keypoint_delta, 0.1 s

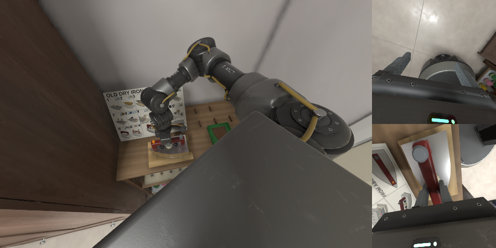R -97 611 319, 1 100 0, 16 0 -99, 26. L -281 1040 -442, 0 100 1, -32 -1 95, 110. Base. Head -40 55. Camera 1527, 0 82 58, 100 0 0

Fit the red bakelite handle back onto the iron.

R495510502502500483494500514 L498500501501501500501500500 B500500500
